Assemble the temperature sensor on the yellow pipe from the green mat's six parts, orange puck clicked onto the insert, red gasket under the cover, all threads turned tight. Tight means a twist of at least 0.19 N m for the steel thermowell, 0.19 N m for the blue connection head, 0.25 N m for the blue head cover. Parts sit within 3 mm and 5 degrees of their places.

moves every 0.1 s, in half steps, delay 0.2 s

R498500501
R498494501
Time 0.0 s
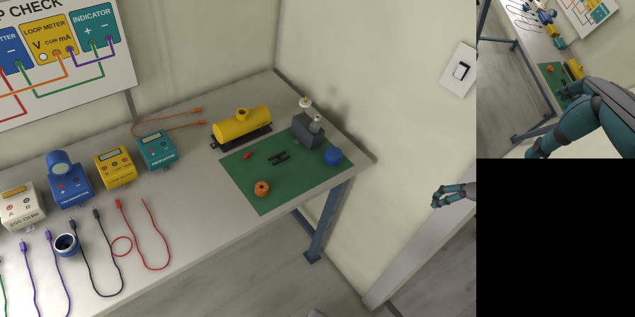C550 R613653338500600500419500558081t513490603i518589604m503590605e586616266

R498482501e500484500
R498466501e500466500
R498448501e500450500
R498434501e501444502
R498432501e501442502
R498434501e501442502
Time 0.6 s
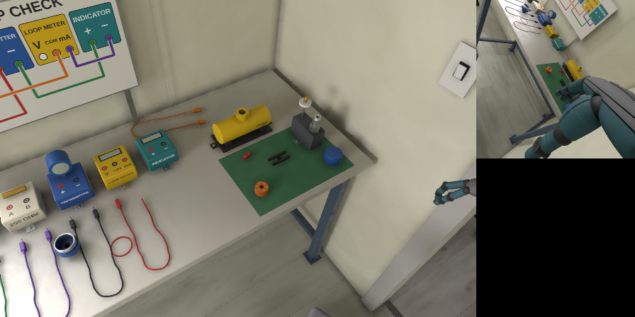C550 R613648338500600500419500558081t513490603i518589604m503590605e586610266

R498440501e500442500
R498442501e500442500
R498442501e500442500
R497444502e500442500
R497454502e500444497
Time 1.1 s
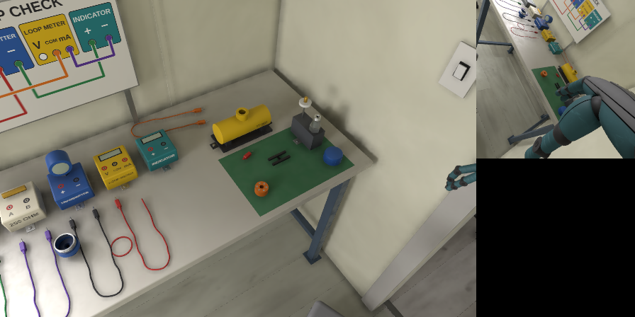C550 R613635338500600500419500559081t513490603i518589604m503590605e586598266

R497470502e500458497
R498486501
hold
hold
hold
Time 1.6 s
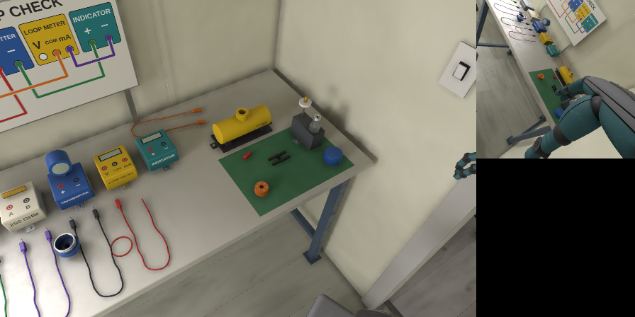C550 R613628338500600500419500558081t513490603i518589604m503590605e586591266

R479506508500508500500t500504501i500496501m500496500
R454518515500518500500t500510501i500490501m500490500
R423534526500532500500t500511501i500488501m500488500
R400548535500542500500t500513500i500488500m500488500
R384558541500548500500t500511500i500489500m500488500
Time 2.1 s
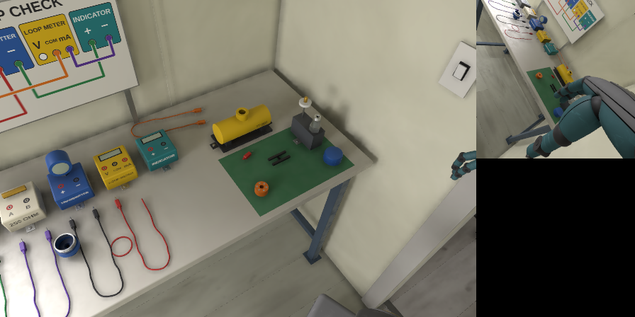C550 R606631340500600500425500567066t513500605i518578606m503579605e580588265

R377562544498552501500i500495500m500493500
R374560543500554500500t500511500i500494500m500495500
R371560543500554500500t500502500i500499500m500498500
R371558543502554499500t500505500i500496500m500497500
R371560543503554500500t501519496i500487498m500492498
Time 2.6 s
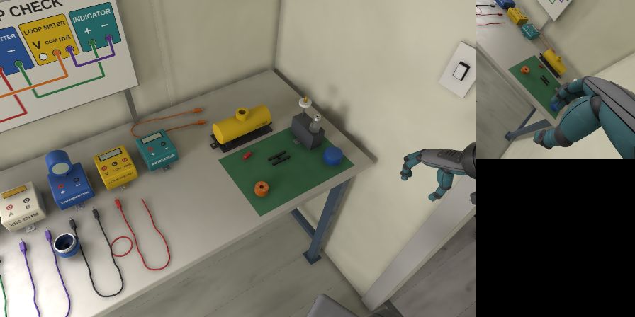C550 R585642348500600499450501587044t513512605i518568606m503569605e568586257

R372558545503554500500t500503500i500498500m500499500
R372558545503552500500t500495500m500500501
R372558545503552500500m500502501
R370560546503552500500i500503500
R370560546503554500500
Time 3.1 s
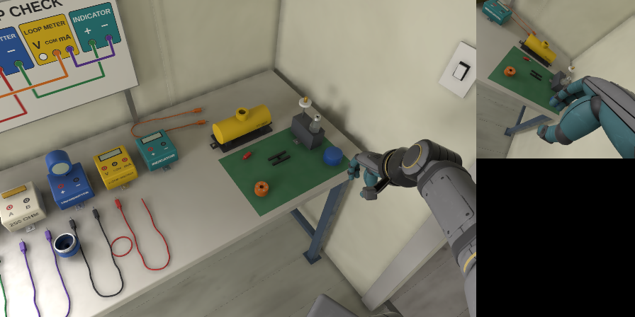C550 R558655358501600499488501599040t513513604i518566606m503567606e559584257

R369560544501552502500
R369560544501552502500
R373560542501550502500
R387550539502544503500
R407536532505536504500
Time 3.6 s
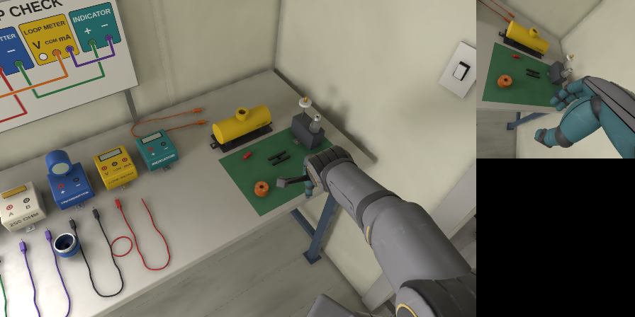C550 R534667366502600497524502597042t513512604i518567605m503566605e548582273

R434520525505524504500
R457512516505516504500
R477506509
R489504505
hold
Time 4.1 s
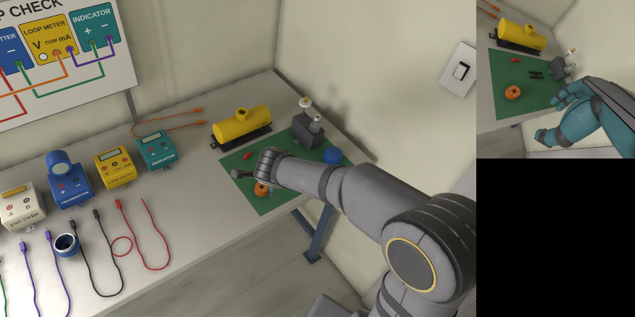C550 R524671370500600499537501593042t513512604i518567605m503566605e552583288

hold
hold
hold
B505496495
B513489487
B522480477
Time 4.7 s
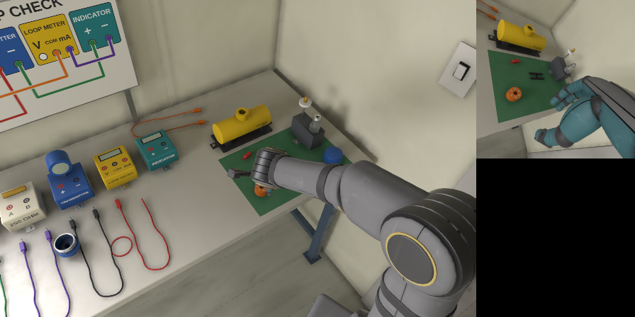C550 R524671372500600500539500592042t513512604i518567605m503566605e552583290

B531472468
B538465460
B544460454
B547457450
B550454448
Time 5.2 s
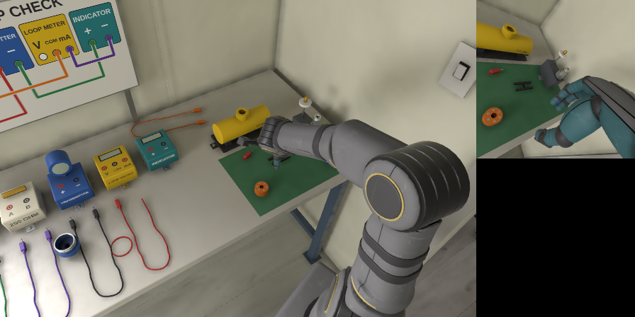C550 R532671397500600500549500587042t513512604i518567605m503566605e551583313

B550454447
B548455449
B545458453
B540463458
B534470465
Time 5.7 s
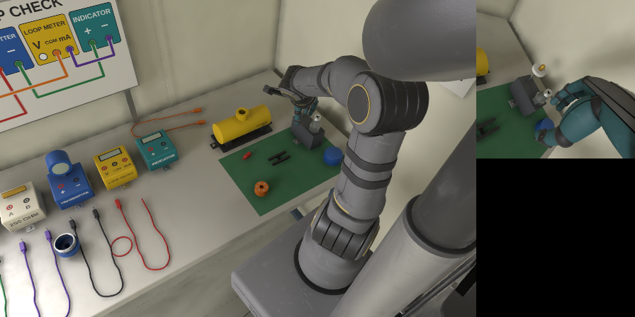C550 R552672435500600500564500577042t513512604i518567605m503566605e555583349

B525477473
B516485483
B507494492
hold
hold
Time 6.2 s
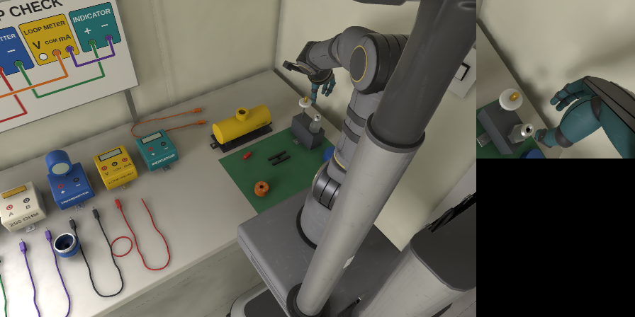C550 R563672452499600500570501571042t513512604i518567605m503566605e559583365

hold
hold
hold
hold
R503522500
R504548499
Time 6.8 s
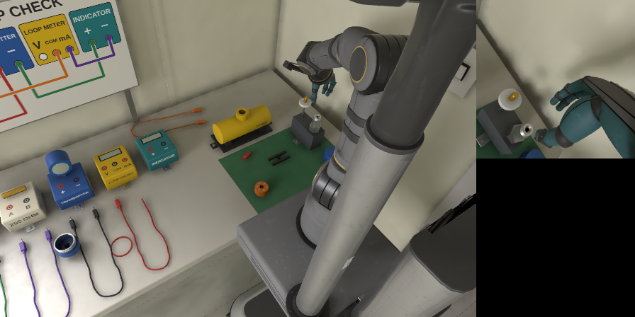C550 R563672451500600500570500571042t513512604i518567605m503566605e558583365

R505578497
R505594497
R503596498
R502588499t500504500i500497500m500497500
R502574499t500503500i500498500m500499500
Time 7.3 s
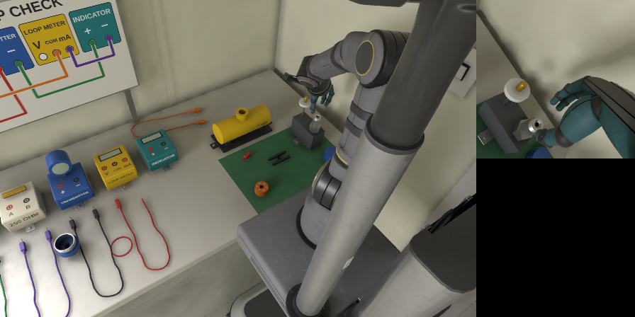C550 R564687450500600500570500571042t513512604i518567605m503566605e564586373

R500560500t500507499i500496499m500498499
R500540500t500503500i500496500m500497500
Rt500503500i500497500m500498500
R500508500t500500501i500499500
Rt500501500i500499500m500499500
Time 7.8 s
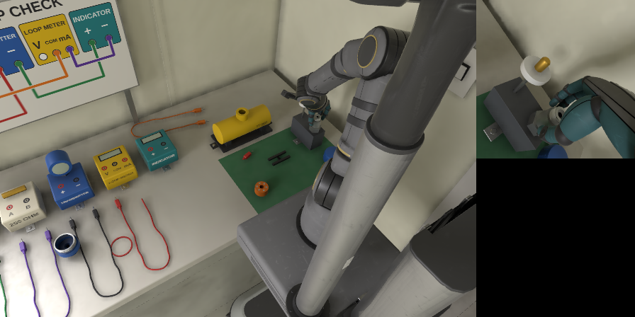C550 R564696450500600500570500571032t513518604i518562605m503563605e567590382

Rt500506499i500496499m500497499
Rt500504500i500496500m500495500
Rt500503500i500496500
Rt500497501i500497501m500496501
Ri500496500m500495500
